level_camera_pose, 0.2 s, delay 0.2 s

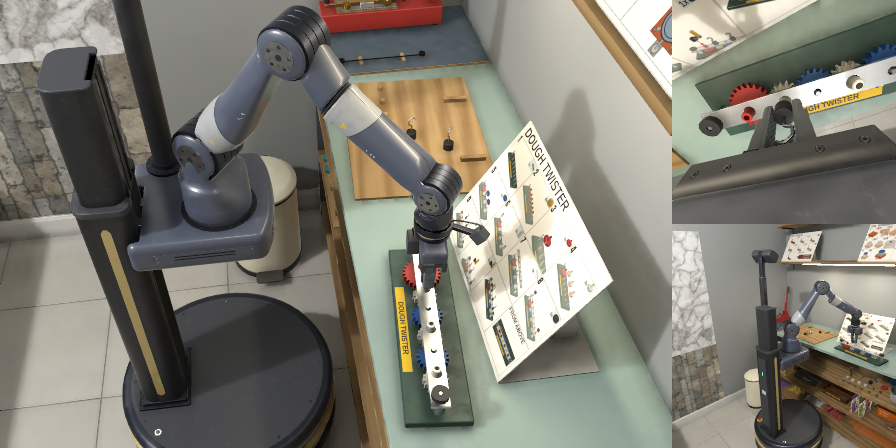R 152 1064 913, 0 100 0, 0 0 -100, 24. Base. Camera 1162, -1 71 70, 100 2 0
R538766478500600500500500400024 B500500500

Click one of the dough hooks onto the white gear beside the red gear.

R537768478515599501501500400000
